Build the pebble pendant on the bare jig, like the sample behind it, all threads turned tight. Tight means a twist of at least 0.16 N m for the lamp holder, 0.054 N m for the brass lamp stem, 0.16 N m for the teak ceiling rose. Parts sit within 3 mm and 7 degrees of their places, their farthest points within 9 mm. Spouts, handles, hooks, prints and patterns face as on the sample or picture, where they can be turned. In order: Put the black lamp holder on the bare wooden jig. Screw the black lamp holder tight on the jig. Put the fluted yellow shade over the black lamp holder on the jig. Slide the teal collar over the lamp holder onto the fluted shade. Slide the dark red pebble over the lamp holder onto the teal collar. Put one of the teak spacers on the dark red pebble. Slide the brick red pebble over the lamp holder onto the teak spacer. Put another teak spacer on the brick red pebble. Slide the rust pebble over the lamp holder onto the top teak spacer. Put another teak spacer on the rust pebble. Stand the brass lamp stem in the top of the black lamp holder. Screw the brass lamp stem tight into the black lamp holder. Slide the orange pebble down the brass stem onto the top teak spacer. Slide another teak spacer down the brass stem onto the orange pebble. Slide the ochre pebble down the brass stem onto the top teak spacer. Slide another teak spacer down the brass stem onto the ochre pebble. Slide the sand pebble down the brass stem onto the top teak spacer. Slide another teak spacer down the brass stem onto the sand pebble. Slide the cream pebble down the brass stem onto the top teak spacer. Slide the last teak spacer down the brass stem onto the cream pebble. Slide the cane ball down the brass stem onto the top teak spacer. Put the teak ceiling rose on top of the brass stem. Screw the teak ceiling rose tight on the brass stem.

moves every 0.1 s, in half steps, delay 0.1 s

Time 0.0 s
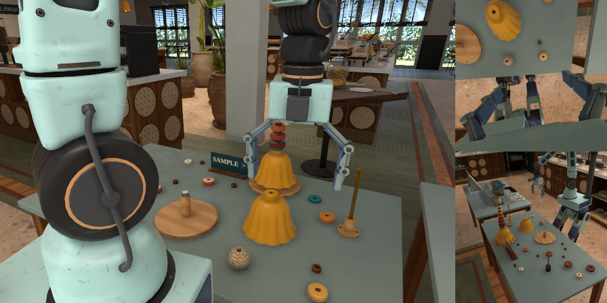C522 R529568369499600499595501469138e471449326

hold
B500501499
B500505498
B499510496
B499515494
B499519492
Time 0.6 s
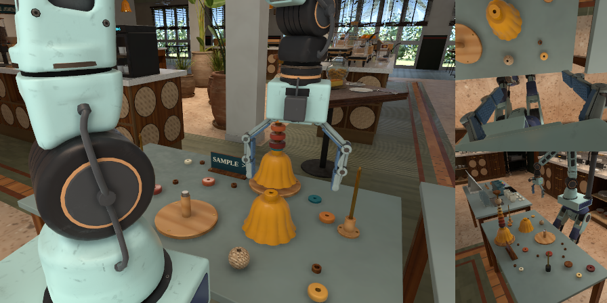C522 R528568369499600499595501468138e469449326

B499524490
B498527488
B498531487
B498533486
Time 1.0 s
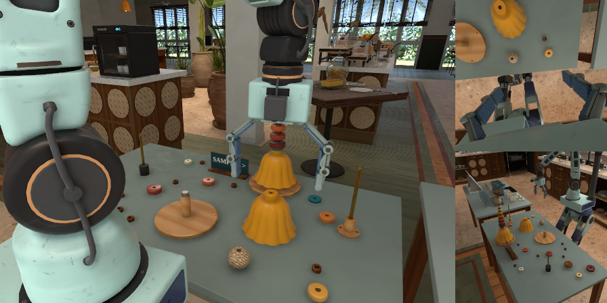C522 R519568370499600500594501465138e457449329

B498535485
B498536485
B498537484
B498537484
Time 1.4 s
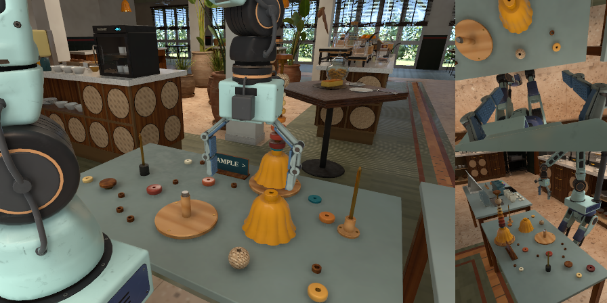C522 R506568372499600500592501461138e443449334

B498537484
B498536485
B498534486
B498532487
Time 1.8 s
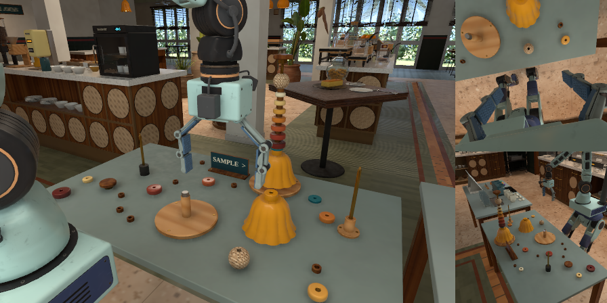C522 R494568374499600500590501457138e428449339

B499529488
B499525489
B499521490
B499517493
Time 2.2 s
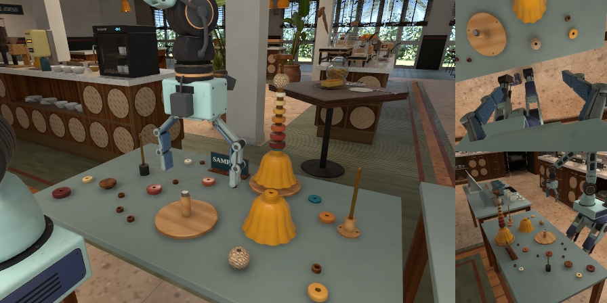C522 R484568376499600500589501454138e419449343

B499513495
B499507497
hold
hold
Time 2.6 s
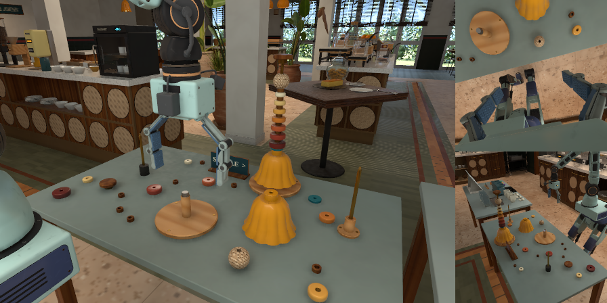C522 R480568377499600500588500452138e415449344

hold
hold
hold
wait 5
R506498513
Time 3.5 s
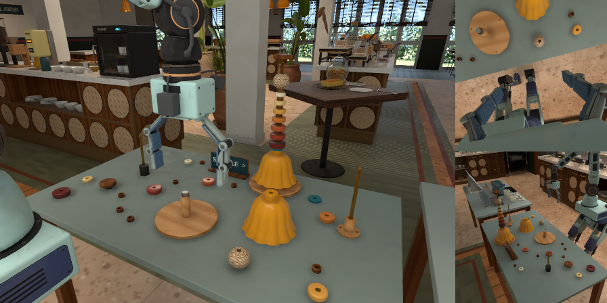C522 R481568377499600500588501452138e415449344

R510496531500500500493
R509494559
R501494582500498500481
R487496602500486500500
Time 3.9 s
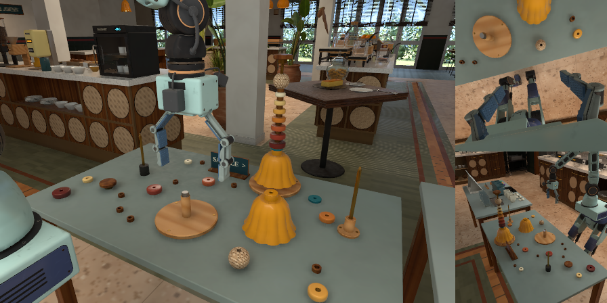C522 R482567386499600499588501452129e420450348

R474498612500474500475
R463500617502466500500
R455502614502460500476
R450504610502458500500
